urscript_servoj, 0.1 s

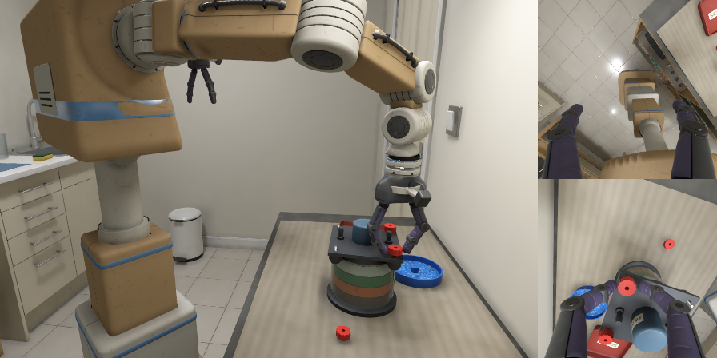R joints 86 72 -108 74 -68 5 -49, 325 -582 169, 1 1 -100, -78 62 0, 29, tips 0 -23 146, 0 22 147. L joints 127 13 -95 105 -83 36 -88, 326 117 444, 0 0 -100, 0 -100 0, 126, tips 0 75 146, 0 -74 147. Torso joints 672. Base. Camera -256 -869 467, 64 72 -25, 75 -67 -2
servoj([1.4936, 1.2620, -1.8836, 1.2871, -1.1819, 0.0883, -0.8534]) # right
rq_move(196) # right
set_thumb([0.000, -0.023, 0.146]) # right
set_index([0.000, 0.022, 0.147]) # right
servoj([2.2232, 0.2313, -1.6650, 1.8346, -1.4549, 0.6258, -1.5306]) # left
rq_move(0) # left
set_thumb([0.000, 0.075, 0.146]) # left
set_index([0.000, -0.074, 0.147]) # left
set_torso([0.672])
set_base([0.000, 0.000, 0.0000])

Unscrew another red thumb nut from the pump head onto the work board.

servoj([1.4367, 1.2680, -1.7960, 1.2854, -1.2080, 0.0610, -0.3600]) # right
set_index([0.000, 0.023, 0.147]) # right
set_base([0.000, 0.000, 0.0005])
